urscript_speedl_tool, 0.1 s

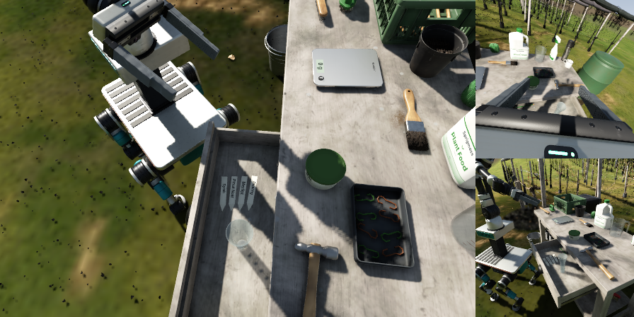R -107 394 392, 75 44 -50, -48 -16 -86, 128. Camera 1638, -5 88 46, 100 6 0

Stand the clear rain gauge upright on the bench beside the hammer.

speedl(in_tool([-0.172, 0.063, 0.164, -0.11, -0.24, 0.22]), a=5)
rq_move(0)
